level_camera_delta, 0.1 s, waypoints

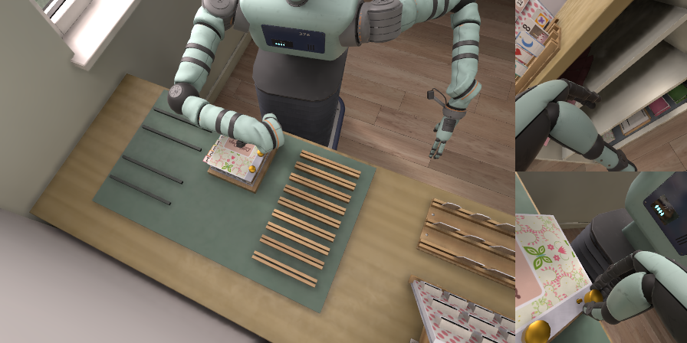R -61 963 516, 0 100 1, 9 -1 100, 14, tips 13 25 105, 18 52 106, 4 52 105. L 481 1112 531, 0 100 1, 26 -1 96, 81, tips 13 10 103, 18 -89 104, 3 -90 105. Base. Camera 1832, -10 92 37, 99 10 0

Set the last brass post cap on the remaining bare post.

R493510500501500501486t502513496i499490497m500496499 L499500500499500500500 B499500499
